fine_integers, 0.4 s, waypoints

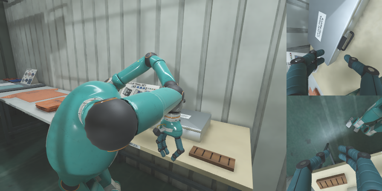R 330 -298 151, 0 0 -100, -58 82 0, 22, tips 0 -20 145, 12 18 146, -12 19 146. L 425 70 189, 17 64 -75, -21 -72 -66, 50, tips 0 34 145, 12 -33 147, -12 -33 146. Base. Camera 177 -792 511, 10 96 -25, 100 -10 1
32990,-29759,15078,9517,-29914,-28,2150,0,-2006,14535,1152,1825,14646,-1152,1884,14640,42518,7025,18901,-24039,3310,-1167,4988,0,3410,14536,1151,-3283,14665,-1152,-3294,14632,0,0,0

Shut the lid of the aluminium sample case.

done
